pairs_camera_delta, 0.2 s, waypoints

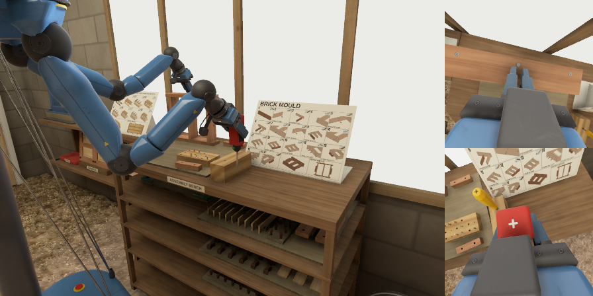R 57 -56 1021, 51 50 70, 73 18 -66, 46. L -174 -308 1544, 33 65 68, 84 13 -53, 12. Base. Camera 455, -3 -95 -30

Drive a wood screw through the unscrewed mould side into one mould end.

R: position x=+1 y=-1 z=+1 rotation rx=-0.1 ry=+0.0 rz=+0.0 grip=-10 | L: position x=+1 y=+6 z=+3 rotation rx=-0.6 ry=-0.1 rz=+0.2 | base forward=+0 left=+0 turn_left=+0.0
